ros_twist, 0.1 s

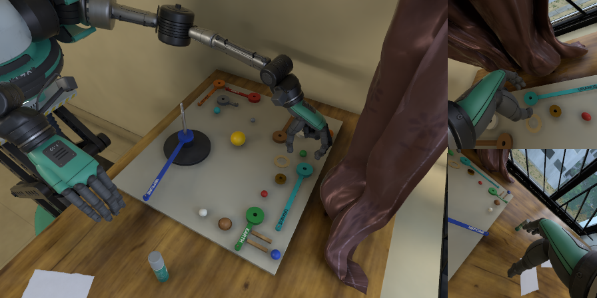R 462 -119 172, 0 0 -100, 100 0 0, 96, tips 15 -12 123, 21 106 124, 4 106 125, -13 107 122, -28 104 102. L 763 274 83, 7 -24 -97, -96 -27 -1, 54, tips 15 -12 124, 24 -81 125, 7 -81 125, -10 -40 66, -21 -39 59. Base. Camera 835 -269 641, -34 58 -74, 86 50 0

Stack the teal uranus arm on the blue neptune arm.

right_twist: {linear: {x: 0.000, y: 0.000, z: 0.000}, angular: {x: 0.00, y: 0.00, z: 0.00}}
right_gripper: {position: 0.096}
right_thumb: {thumb_x: 0.000, thumb_y: 0.000, thumb_z: 0.000}
right_index: {index_x: 0.000, index_y: 0.000, index_z: 0.000}
right_middle: {middle_x: 0.000, middle_y: 0.000, middle_z: 0.000}
right_ring: {ring_x: 0.000, ring_y: 0.000, ring_z: 0.000}
right_little: {little_x: 0.000, little_y: 0.000, little_z: 0.000}
left_twist: {linear: {x: 0.026, y: 0.002, z: -0.042}, angular: {x: 0.21, y: 0.09, z: 0.14}}
left_gripper: {position: 0.054}
left_thumb: {thumb_x: 0.000, thumb_y: 0.000, thumb_z: 0.000}
left_index: {index_x: 0.000, index_y: 0.000, index_z: 0.000}
left_middle: {middle_x: 0.000, middle_y: 0.000, middle_z: 0.000}
left_ring: {ring_x: 0.000, ring_y: 0.000, ring_z: 0.000}
left_little: {little_x: 0.000, little_y: 0.000, little_z: 0.000}
cmd_vel: {linear: {x: 0.000, y: 0.000}, angular: {z: 0.00}}
